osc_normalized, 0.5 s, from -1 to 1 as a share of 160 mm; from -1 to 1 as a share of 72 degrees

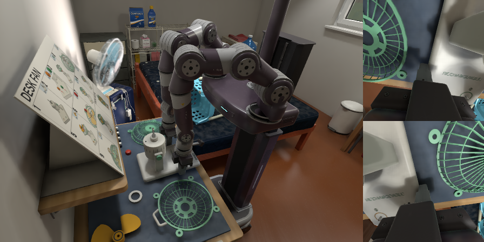R 336 -82 43, -1 -1 -100, -1 -100 1, 0. L 338 107 43, -1 1 -100, 0 -100 -1, 0. Base. Camera 605 650 754, -34 -74 -58, -93 37 6

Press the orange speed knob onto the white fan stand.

[-0.017, -0.044, -0.065, 0.000, 0.000, 0.000, 1.00, -0.014, 0.046, -0.064, 0.000, 0.000, 0.000, 0.89, 0.000, 0.000, 0.000]
